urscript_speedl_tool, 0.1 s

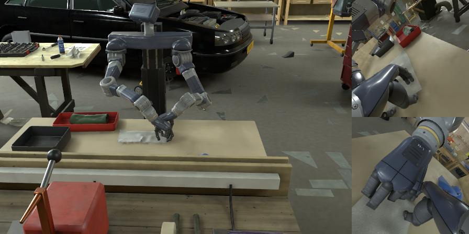R -77 909 1656, -5 100 1, 100 5 -6, 32, tips 15 23 124, 24 70 125, 6 71 125, -9 40 66, -21 39 59. L -74 906 1747, -10 100 0, 99 10 -5, 33, tips 15 -23 125, 24 -71 125, 6 -71 125, -10 -40 67, -22 -39 60. Base. Camera 1744, 0 43 90, 100 1 0

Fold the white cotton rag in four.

speedl(in_tool([-0.001, -0.010, 0.004, 0.00, 0.00, 0.00]), a=5) # right
rq_move(183) # right
set_thumb([-0.001, 0.046, 0.002]) # right
set_index([0.001, -0.049, -0.010]) # right
set_middle([0.000, -0.046, 0.002]) # right
set_ring([0.000, 0.000, 0.000]) # right
set_little([0.000, 0.000, 0.000]) # right
speedl(in_tool([0.000, 0.000, 0.000, 0.00, 0.00, 0.00]), a=5) # left
rq_move(190) # left
set_thumb([-0.004, -0.059, -0.001]) # left
set_index([0.002, 0.076, 0.010]) # left
set_middle([0.000, 0.088, 0.010]) # left
set_ring([0.000, 0.000, 0.000]) # left
set_little([0.000, 0.000, 0.000]) # left
set_base([0.000, 0.000, 0.00])
